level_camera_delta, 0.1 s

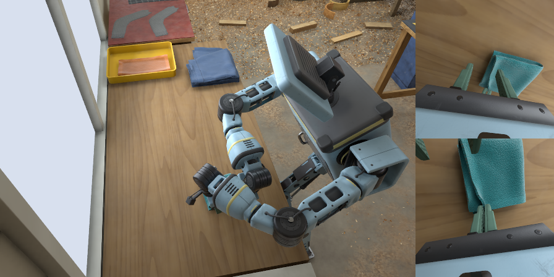R 120 1158 718, -27 92 27, -31 -35 88, 3. L 31 1132 657, 17 98 7, -32 -1 95, 50. Base. Camera 1198, 0 75 66, 100 0 0

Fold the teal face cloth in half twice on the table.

R499501497503500501503
